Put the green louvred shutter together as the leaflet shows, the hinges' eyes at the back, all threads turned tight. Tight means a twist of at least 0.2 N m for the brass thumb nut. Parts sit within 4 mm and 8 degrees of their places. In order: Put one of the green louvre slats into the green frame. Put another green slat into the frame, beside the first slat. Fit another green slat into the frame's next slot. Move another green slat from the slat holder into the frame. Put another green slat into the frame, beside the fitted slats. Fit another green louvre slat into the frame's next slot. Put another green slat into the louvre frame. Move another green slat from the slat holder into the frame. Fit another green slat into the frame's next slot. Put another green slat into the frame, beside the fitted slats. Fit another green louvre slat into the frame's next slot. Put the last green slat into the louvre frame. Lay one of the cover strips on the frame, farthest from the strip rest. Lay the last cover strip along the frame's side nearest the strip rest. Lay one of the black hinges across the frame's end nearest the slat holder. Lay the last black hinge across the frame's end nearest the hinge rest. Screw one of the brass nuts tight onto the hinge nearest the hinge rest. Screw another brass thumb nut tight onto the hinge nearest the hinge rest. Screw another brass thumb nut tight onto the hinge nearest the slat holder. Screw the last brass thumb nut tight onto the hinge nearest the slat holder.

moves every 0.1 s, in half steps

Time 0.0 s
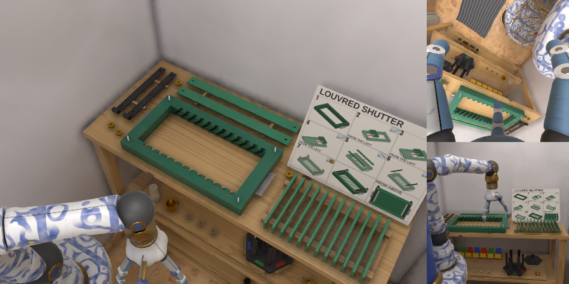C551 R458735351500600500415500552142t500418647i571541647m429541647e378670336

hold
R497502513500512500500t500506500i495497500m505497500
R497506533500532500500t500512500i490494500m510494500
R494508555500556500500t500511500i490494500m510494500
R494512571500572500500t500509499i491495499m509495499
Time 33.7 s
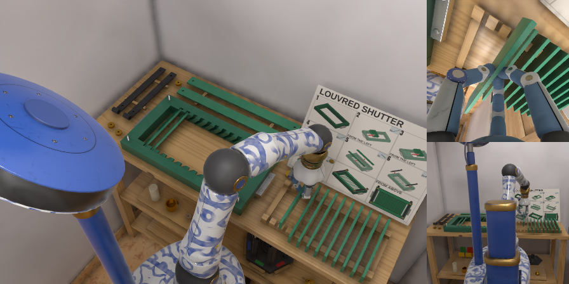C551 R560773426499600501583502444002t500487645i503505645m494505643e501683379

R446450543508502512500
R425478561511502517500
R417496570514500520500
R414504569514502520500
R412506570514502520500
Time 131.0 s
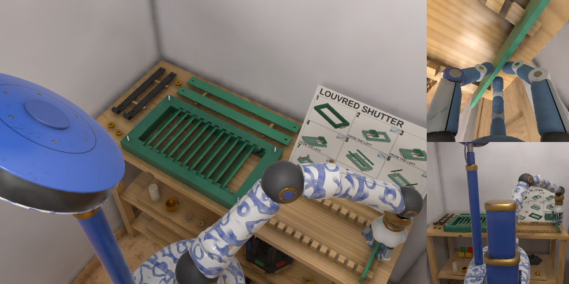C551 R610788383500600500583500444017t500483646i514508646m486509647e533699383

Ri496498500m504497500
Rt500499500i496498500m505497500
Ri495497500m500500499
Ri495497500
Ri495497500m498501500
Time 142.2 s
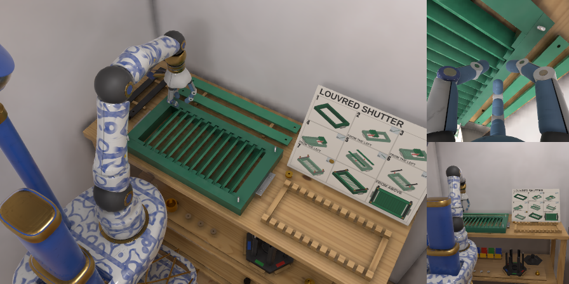C551 R467770519500600500554500584034t500474647i522512646m479512647e433684448

R595510519500502500500t500484500i515509500m485508500
R603512521t500485500i514508500m486508500
R605510520501502497500
R603510521501504497500
R603510521
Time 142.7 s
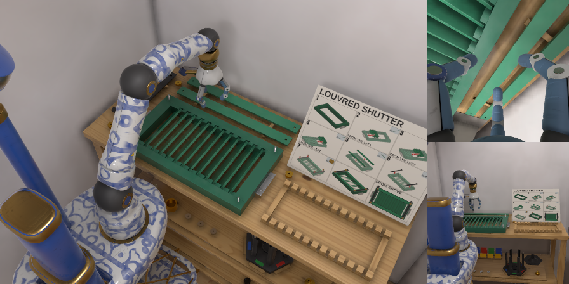C551 R494773525500600499556501583070t500457647i537521646m463521647e446693459

R604512523502502499500
R601516522502502499500
R581534517
R556552512501502497500
R528556506
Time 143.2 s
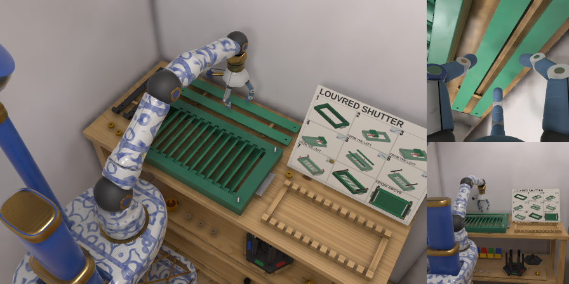C551 R515782529500600499557501582070t500457647i537521646m463521647e460707469

R508550503
R500530500
R497510499
hold
hold
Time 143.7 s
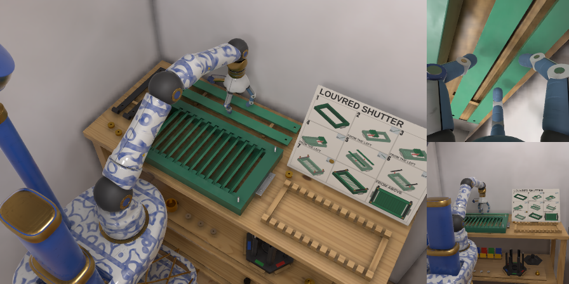C551 R515787529500600500557500582070t500457647i537521646m463521647e461709470

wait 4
R498500501
hold
hold
hold
R495510491
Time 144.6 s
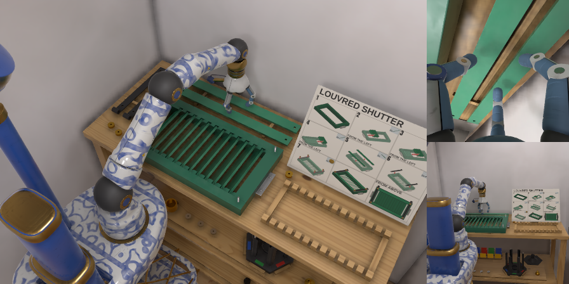C551 R515788529500600500557500582070t500457647i537521646m463521647e461709470

R489522483
R488526481
R488528486
R494526492
R498522496
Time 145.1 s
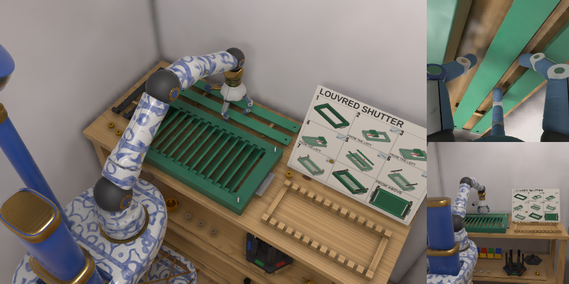C551 R512795526500600500557500582070t500457647i537521646m463521647e460707468

R500512500
R499504498
hold
hold
Rt500510500i494496500m506496500
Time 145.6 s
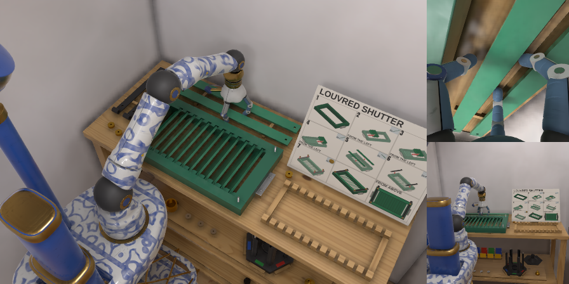C551 R512796525500600500557500582070t500457647i537521646m463521647e460707468

hold
Rt500510500m505497500
Rt500507500m503499500
Rt500510499i496498500m504498500
Rt500513497i495497500m505497499
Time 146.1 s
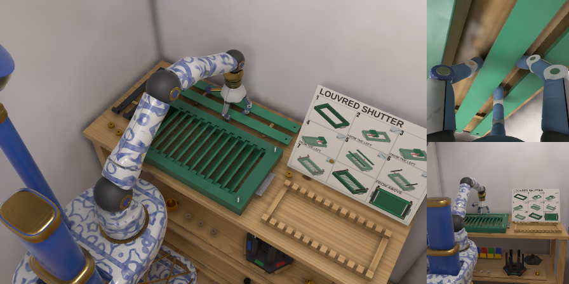C551 R512796525500600500558500582056t500468648i532520647m468520647e460707468

Rt500514496i494495500m505494499
Rt500514495i494493499m506492498
Ri494491498m505489498
Rt500513495i496489498m505488498
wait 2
R500476500
R499452498
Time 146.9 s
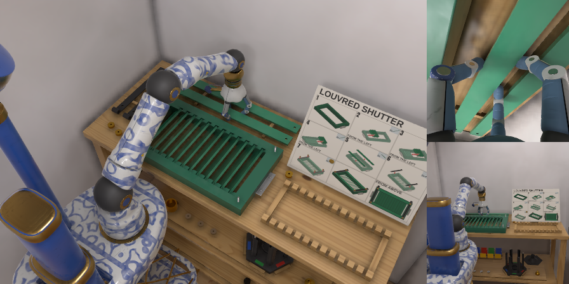C551 R512795525500600500557500582054t500469647i531519647m469519647e460706468

R495434494
R490428485
R480428470
R470436455
R456458437
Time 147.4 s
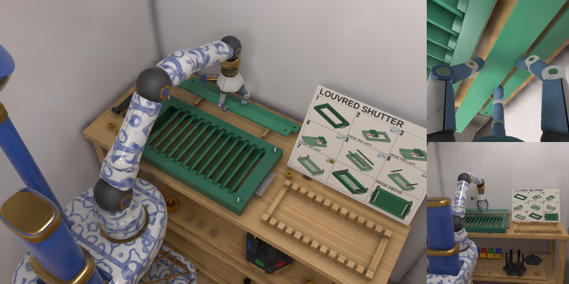C551 R508777519501600500558499582054t500468647i531519647m469519647e454697460

R444482421
R437496413
R438500410
R438500410
R438500410
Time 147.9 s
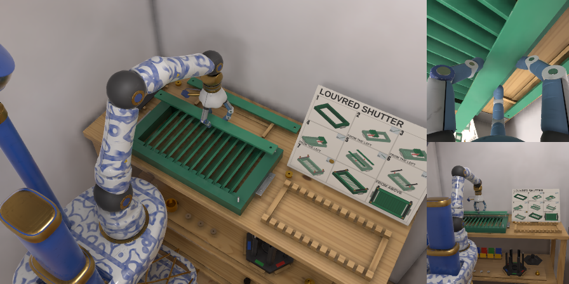C551 R493775498501600501558499582054t500468647i531519647m469519647e440683442

R438500410
R438500410
R438500410
R438500410
R439500412
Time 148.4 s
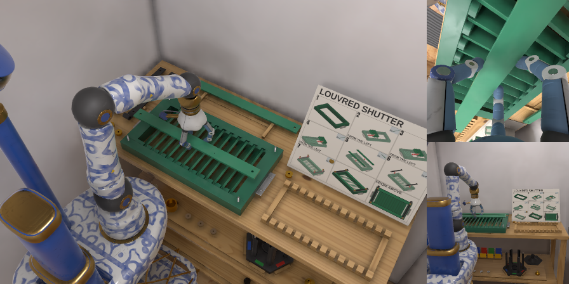C551 R476775474501600501557499582054t500468647i531519647m469519647e424678421

R441502416
R456510435
R472518458
R487514480
hold
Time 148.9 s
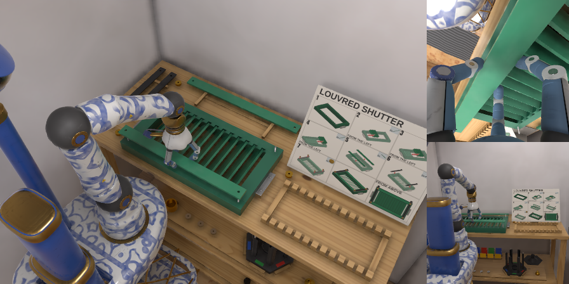C551 R466777460501600501558499582054t500468647i531519647m469519647e414678408

hold
hold
R501506502499500498500
R501514502498500496500
R500514500
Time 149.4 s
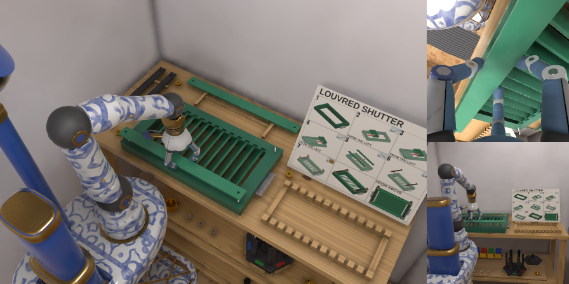C551 R466778460501600500558499582054t500468647i531519647m469519647e414678409

R502508499
R502506499
R500506500
R500506500
R500506500
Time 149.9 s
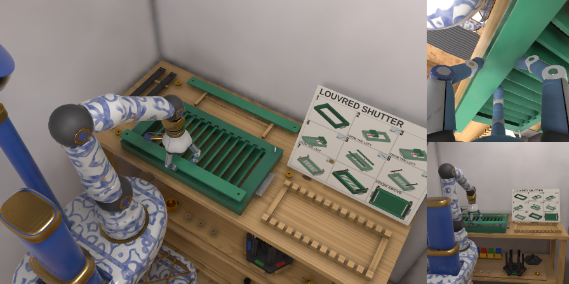C551 R466781460502600499558500582054t500468647i531519647m469519647e415678410

R499508498
R499508498
R499506498
R500506500
R500508500
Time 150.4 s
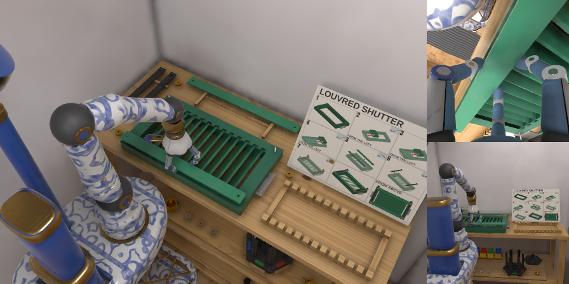C551 R466783460502600499558500582054t500468647i531519647m469519647e416678411

R500508500
hold
hold
hold
R500506500
R500514500503500501500
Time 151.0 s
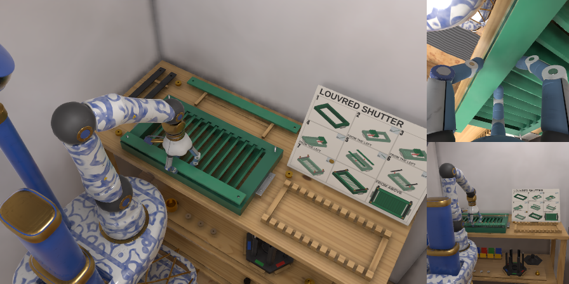C551 R466784460502600499558499582054t500468647i531519647m469519647e417678412

R500516500
R500514500503500501500
R500508500
hold
hold
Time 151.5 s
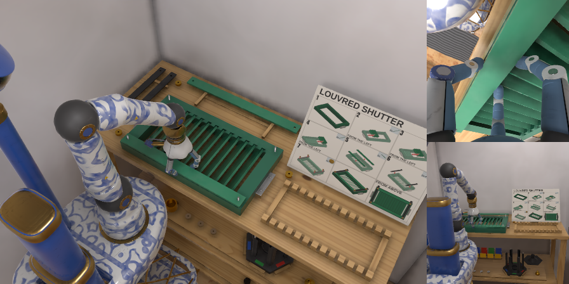C551 R466788460501600501558498582054t500468647i531519647m469519647e418678413

Rt500501500i500499500m500499500
R500498500
R505482504t500500499i501500500m499500500
R507460510t500500499i501500500m499500500
R510442515t500499500i502501500m498501500
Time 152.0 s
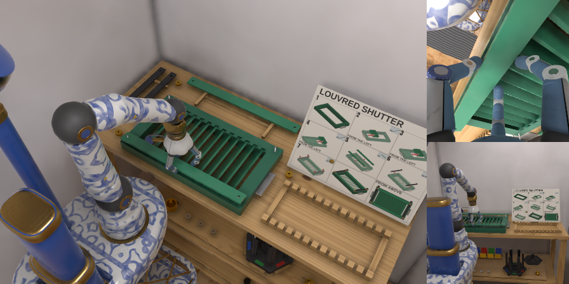C551 R467782461501600501558498582058t500464647i532520647m468520647e417678412

R517438525t500499500i503501500m498501500
R535458552t500495500i505503500m495503500
R554482578t500491499i506503499m493503499
R564498593502500499500i504501499m496501499
R566500594
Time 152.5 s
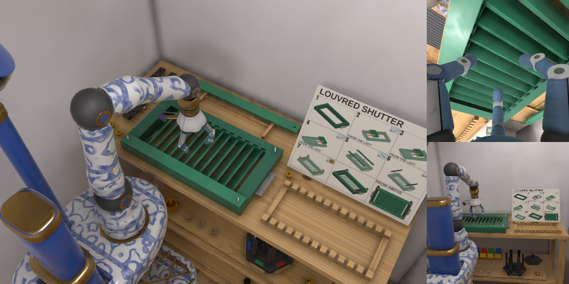C551 R477775475501600501558499582071t500457647i538522647m462523647e425678422

R566500594504500498500t500499500
R567502596504500498500
R567502596
R567502596505500497500
R567502596
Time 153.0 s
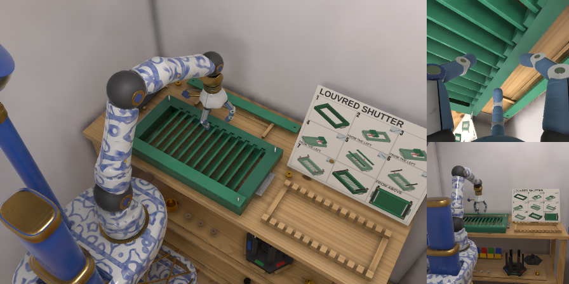C551 R495775500501600502558497582072t500456647i538522647m462522646e441684444

R567500596
R567500596503500496500
R567502596504500495500
R567502596
R566504594
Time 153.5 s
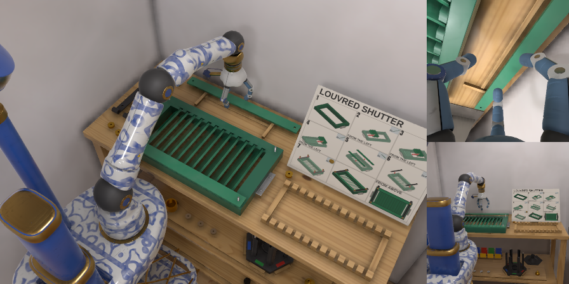C551 R514775528503600504557495582072t500456647i538522647m462522646e457700463

R557524581504500498500
R544544563
R527554536
R512554514503500496500
R504534503
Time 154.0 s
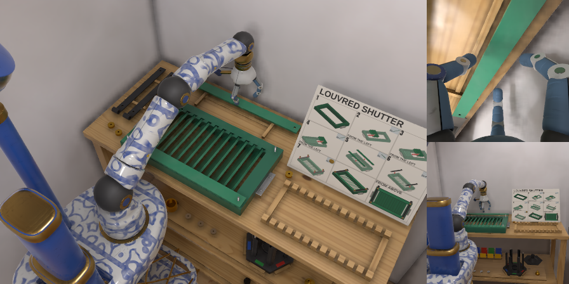C551 R522787539504600505557494582072t500456647i538522647m462522646e466719475

hold
hold
hold
R500516500
R500532500
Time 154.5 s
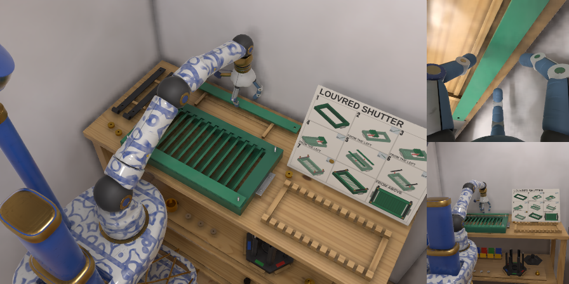C551 R522788539504600505557493582072t500456647i538522647m462522646e466718475

R500536500
R500530500
R498522496494500505500
R496514493488500508500
R497506495492500506500
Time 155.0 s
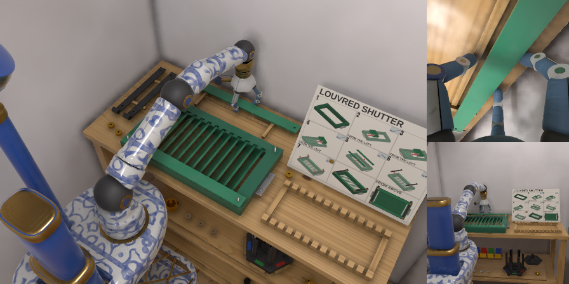C551 R522795538501600501557498582072t500456647i538522647m462522646e468723477

hold
R499500498
hold
Ri499500500
Rt500510500i493496500m507496500
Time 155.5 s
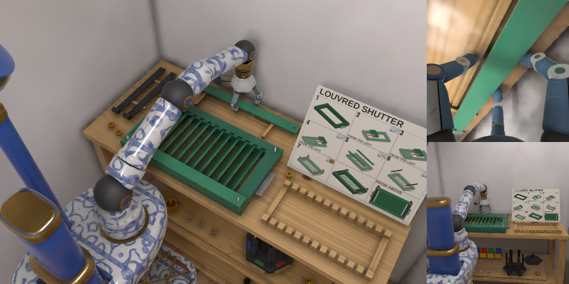C551 R521796538500600500557500582072t500456647i538522647m462522646e468724477

hold
Rt500510500
Rt500506500
Rt500508500i498498500m502498500
Rt500511499i496497500m503497500
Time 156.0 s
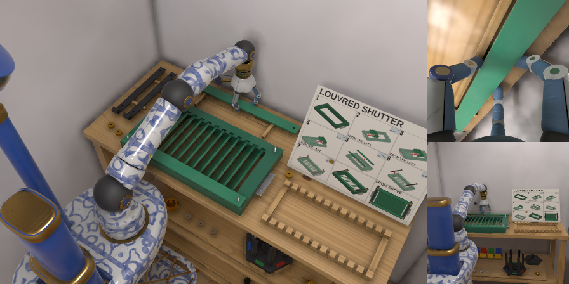C551 R521796538500600500557500582056t500467648i532520647m468520647e468724477

Rt500512498i495496499m504495500
Rt500513496i495494499m505493500
Rt500513495i494491498m505491499
Rt500512495i495489498m506490498
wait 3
R499476498
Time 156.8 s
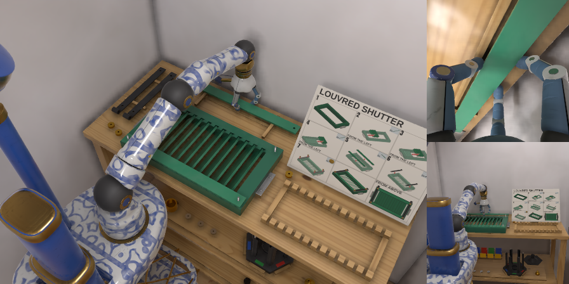C551 R521795538500600500557500582054t500468647i531519647m469519647e468724477

R497454495
R489438483
R478436471
R470436459
R466440450
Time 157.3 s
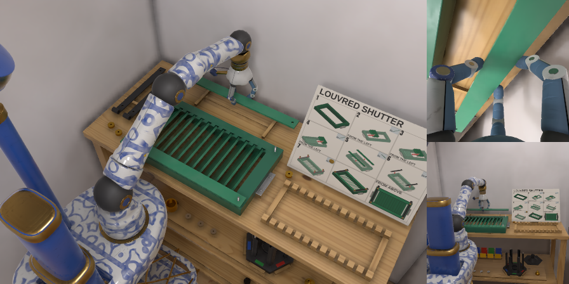C551 R516780531500600501557499582054t500468647i532519647m469519647e463712471

R457454439
R449470427
R443486419
R445498418
R456510435
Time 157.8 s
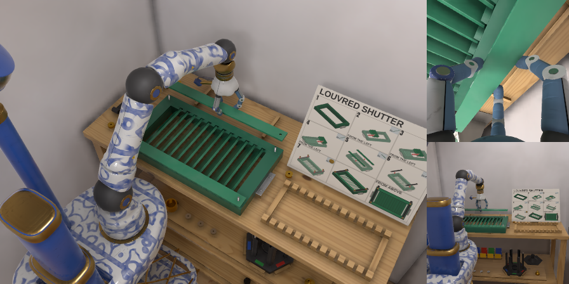C551 R503775512501600501557499582054t500468647i532519647m469519647e450692455

R471516456
R486514480
hold
hold
hold
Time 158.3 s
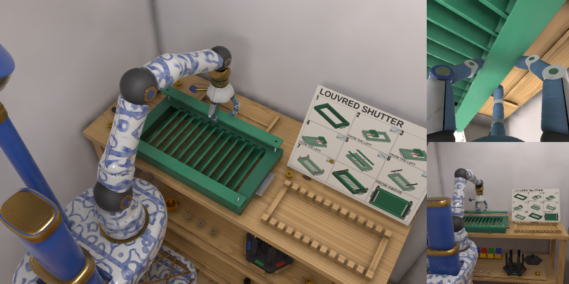C551 R500777508500600501557499582054t500468647i532519647m469519647e447689451

R501508497
R501514497503500501500
R501514497
R499510498
R500508500
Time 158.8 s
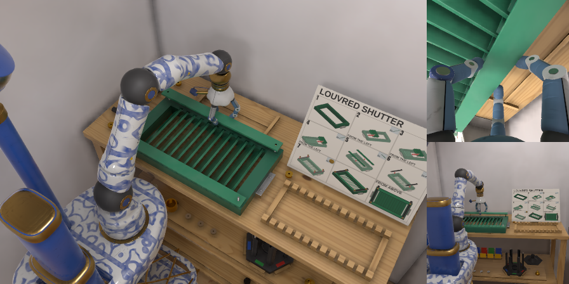C551 R500780508500600502557499582054t500468647i532519647m469519647e448689451

R500506500
R500504500
R500504500
R501506502
hold
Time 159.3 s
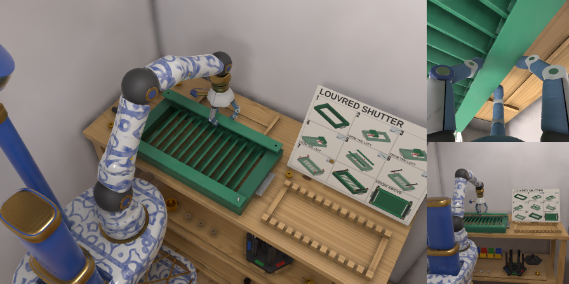C551 R500782508500600502557499582054t500468647i532519647m469519647e448690452

R500504500
R500506500
R500508500
R500508500
hold
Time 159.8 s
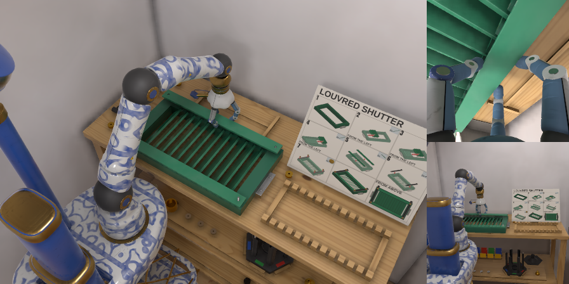C551 R500784508500600502558499582054t500468647i532519647m469519647e449690452

hold
hold
R499506498
R501512497502500499500
R501516497
R499514498
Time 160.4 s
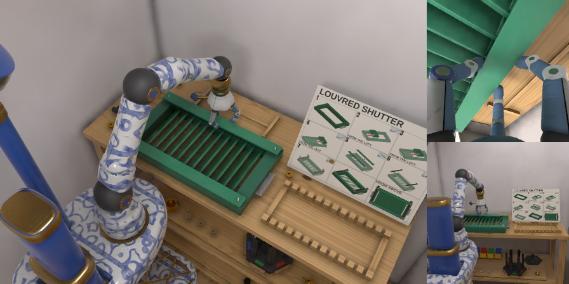C551 R501786508500600502558498582054t500468647i532519647m469519647e449690453

R500508500499500498500
Rt500503499i499499499
Rt500504499i499498499m503495499
Rt500507498
R499504498t500507498i499498499m502497499
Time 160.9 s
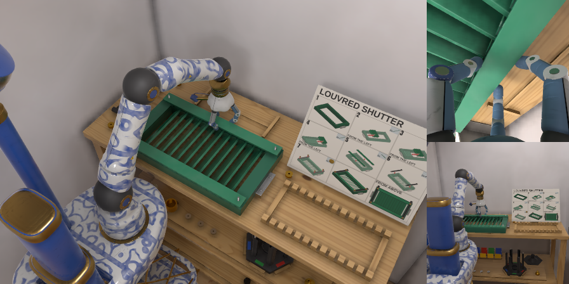C551 R501787508502600502557497582055t500466647i532519647m470518647e449690453

Rt500502500i500499500m501499500
R500500500t500499500i501500500m499500500
R503486505t500498500i501500500
R505466509t500498499i502501500m498501500
R497446511500496500500t500498499i503501500m497501500
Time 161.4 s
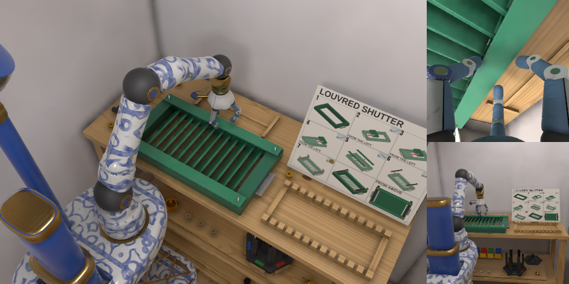C551 R501784509501600502558498582058t500464647i533520647m469519647e449690453

R481440512500488500500t500492500i506503500m494503500
R450456526500472500500t500492500
R422480540498456501500i502501500
R404494549498446501500t500498500
R401500548498444501500m499500500
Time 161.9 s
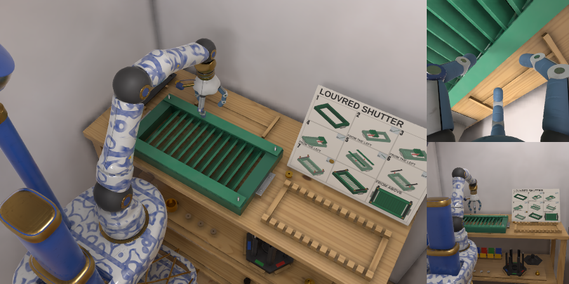C551 R486775517501600502531498595071t500456647i538522647m463522647e443688451

R401500548498444501500
R402500550500444500500
R402500550501444502500
R401500548499444503500
R401500548498446501500
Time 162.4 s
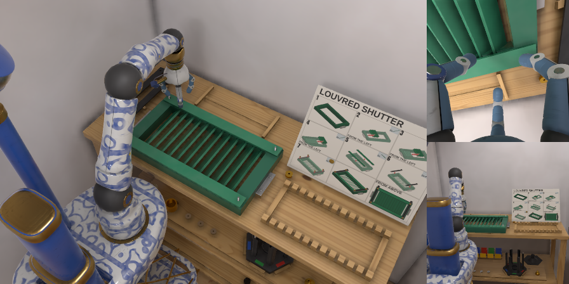C551 R460775530500600501480499598071t500456647i537522647m463522647e437688455

R399502549500446500500
R400500551500444500500
R402502550500444500500
R402502550500444500500
R405504547501446502500
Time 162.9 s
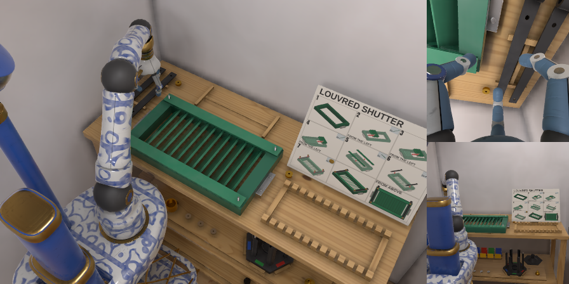C551 R434775543500600500434501575071t500456647i537522647m463522647e432693465

R421524538501456502500
R444546526500470500500
R472556515502484499500
R491552505503494501500
R500530500
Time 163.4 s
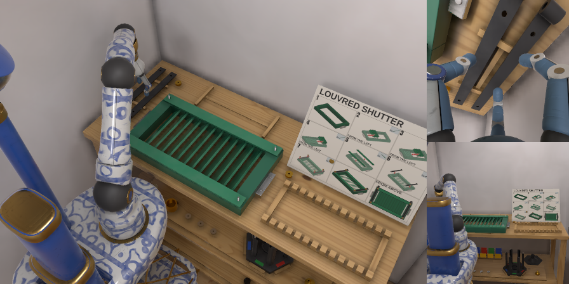C551 R422786550500600500418500557071t500456647i537522647m463522647e430698473

R502512499
hold
hold
R515508503t500503500i498498500m502499500
R530518505t500505500i496497500m504497500
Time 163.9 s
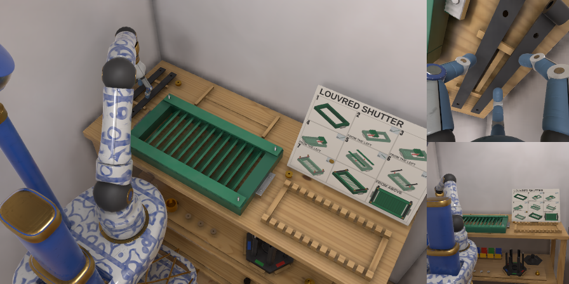C551 R423788550500600500418500557070t500457647i537522647m463522647e431699473

R539524507t500505500
R537524506t500505499i494497499m506497499
R522526504t500502500i498499500m502499500
R507526501
R502516499
